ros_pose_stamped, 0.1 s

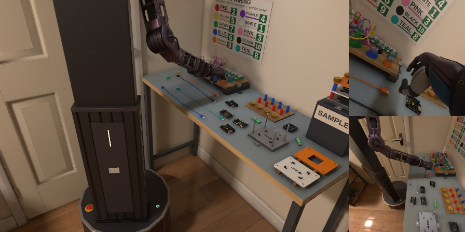R 156 -509 890, 27 -32 -91, 35 -85 40, 12, tips 14 23 90, 15 57 92, 6 37 63, -9 34 55, -18 33 50. Base. Camera -1058 -228 1446, 85 -4 -53, -4 -100 1
pose: {position: {x: 0.1564, y: -0.5091, z: 0.8904}, orientation: {x: 0.956, y: 0.204, z: 0.099, w: 0.188}}
gripper: {position: 0.0115}
thumb: {thumb_x: 0.0137, thumb_y: 0.0226, thumb_z: 0.0901}
index: {index_x: 0.0147, index_y: 0.0567, index_z: 0.0917}
middle: {middle_x: 0.0056, middle_y: 0.0367, middle_z: 0.0626}
ring: {ring_x: -0.0086, ring_y: 0.0339, ring_z: 0.0552}
little: {little_x: -0.0180, little_y: 0.0327, little_z: 0.0504}
base: {forward: 0.0000, left: 0.0000, turn_left: 0.000}

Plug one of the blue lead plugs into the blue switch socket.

pose: {position: {x: 0.1266, y: -0.4975, z: 0.8795}, orientation: {x: 0.967, y: 0.183, z: -0.019, w: 0.177}}
gripper: {position: 0.0111}
thumb: {thumb_x: 0.0136, thumb_y: 0.0228, thumb_z: 0.0899}
index: {index_x: 0.0146, index_y: 0.0565, index_z: 0.0910}
middle: {middle_x: 0.0057, middle_y: 0.0367, middle_z: 0.0627}
ring: {ring_x: -0.0086, ring_y: 0.0340, ring_z: 0.0553}
little: {little_x: -0.0178, little_y: 0.0327, little_z: 0.0502}
base: {forward: -0.0001, left: 0.0000, turn_left: 0.000}
